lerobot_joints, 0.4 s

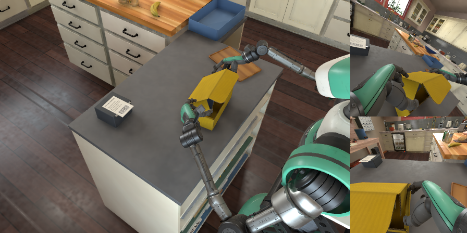R joints 25 43 -10 101 65 -65 34, 551 -230 952, 0 61 -79, 100 -8 -5, 68, tips 4 11 124, 24 94 125, 6 94 125, -10 40 66, -22 39 60. L joints 27 30 -24 108 73 -48 42, 511 11 1006, -12 -91 -39, -99 13 0, 45, tips 15 -5 125, 15 -88 126, 6 -43 74, -10 -40 66, -22 -39 59. Torso joints 277. Base. Camera 125 715 1871, 39 -52 -76, -81 -59 0
{"right_j1.pos": 25.1, "right_j2.pos": 43.3, "right_j3.pos": -9.6, "right_j4.pos": 101.3, "right_j5.pos": 64.8, "right_j6.pos": -65.4, "right_j7.pos": 33.5, "right_grip.pos": 71, "right_thumb_x.pos": 3.7, "right_thumb_y.pos": 11.0, "right_thumb_z.pos": 123.7, "right_index_x.pos": 24.0, "right_index_y.pos": 94.1, "right_index_z.pos": 125.4, "right_middle_x.pos": 6.1, "right_middle_y.pos": 94.5, "right_middle_z.pos": 125.1, "right_ring_x.pos": -9.9, "right_ring_y.pos": 40.2, "right_ring_z.pos": 66.3, "right_little_x.pos": -21.6, "right_little_y.pos": 39.0, "right_little_z.pos": 60.0, "left_j1.pos": 26.5, "left_j2.pos": 29.7, "left_j3.pos": -23.7, "left_j4.pos": 107.5, "left_j5.pos": 72.6, "left_j6.pos": -48.5, "left_j7.pos": 42.1, "left_grip.pos": 47, "left_thumb_x.pos": 15.0, "left_thumb_y.pos": -5.5, "left_thumb_z.pos": 124.7, "left_index_x.pos": 14.9, "left_index_y.pos": -88.4, "left_index_z.pos": 125.5, "left_middle_x.pos": 6.3, "left_middle_y.pos": -43.4, "left_middle_z.pos": 74.2, "left_ring_x.pos": -9.8, "left_ring_y.pos": -40.5, "left_ring_z.pos": 65.7, "left_little_x.pos": -21.6, "left_little_y.pos": -39.4, "left_little_z.pos": 59.2, "t1.pos": 276.7, "forward.pos": 0.0, "left.pos": 0.0, "turn_left.pos": 0.0}

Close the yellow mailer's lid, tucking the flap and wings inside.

{"right_j1.pos": 26.3, "right_j2.pos": 43.5, "right_j3.pos": -12.0, "right_j4.pos": 100.9, "right_j5.pos": 64.0, "right_j6.pos": -66.0, "right_j7.pos": 29.8, "right_grip.pos": 79, "right_thumb_x.pos": 4.4, "right_thumb_y.pos": 2.3, "right_thumb_z.pos": 123.7, "right_index_x.pos": 24.3, "right_index_y.pos": 93.9, "right_index_z.pos": 125.3, "right_middle_x.pos": 6.6, "right_middle_y.pos": 94.8, "right_middle_z.pos": 125.1, "right_ring_x.pos": -10.6, "right_ring_y.pos": 40.2, "right_ring_z.pos": 66.3, "right_little_x.pos": -21.2, "right_little_y.pos": 39.1, "right_little_z.pos": 60.3, "left_j1.pos": 22.4, "left_j2.pos": 28.7, "left_j3.pos": -25.7, "left_j4.pos": 120.0, "left_j5.pos": 49.1, "left_j6.pos": -49.8, "left_j7.pos": 63.0, "left_grip.pos": 48, "left_thumb_x.pos": 14.9, "left_thumb_y.pos": -5.6, "left_thumb_z.pos": 124.9, "left_index_x.pos": 15.0, "left_index_y.pos": -88.1, "left_index_z.pos": 124.8, "left_middle_x.pos": 6.2, "left_middle_y.pos": -43.5, "left_middle_z.pos": 73.6, "left_ring_x.pos": -9.8, "left_ring_y.pos": -40.5, "left_ring_z.pos": 65.6, "left_little_x.pos": -21.4, "left_little_y.pos": -39.4, "left_little_z.pos": 59.3, "t1.pos": 276.7, "forward.pos": 0.0, "left.pos": 0.0, "turn_left.pos": 0.0}
